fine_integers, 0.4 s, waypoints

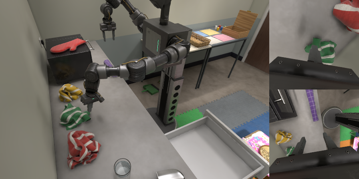R 430 -159 1272, 0 -1 -100, -100 0 0, 60. L 722 242 994, 26 0 -97, 92 29 25, 0. Camera 766 1016 1739, -33 -70 -63, -90 43 0
43002,-15946,127182,22177,-22209,64,6021,72250,24250,99392,17368,23539,2276,0

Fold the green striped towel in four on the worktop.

42995,-15957,127182,22172,-22199,77,6021,72894,25155,97722,17363,23546,2277,5484
